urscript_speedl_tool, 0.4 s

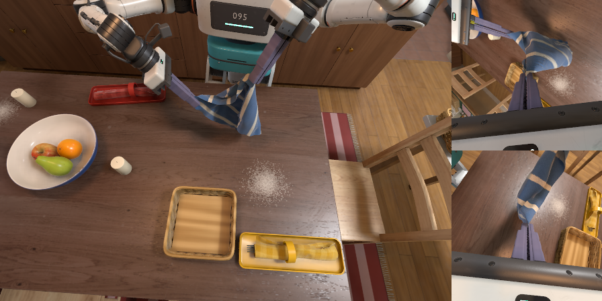R -88 523 413, 58 81 -8, 15 -21 -97, 2. L 83 400 395, -45 84 -29, 71 54 45, 3. Base. Camera 754, 2 90 43, 100 -2 0

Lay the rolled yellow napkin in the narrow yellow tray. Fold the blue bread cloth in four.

speedl(in_tool([-0.018, 0.033, -0.044, -0.19, -0.29, 0.01]), a=5) # right
rq_move(255) # right
speedl(in_tool([-0.029, 0.002, 0.019, 0.01, -0.26, -0.42]), a=5) # left
rq_move(243) # left
set_base([0.000, 0.000, 0.000])
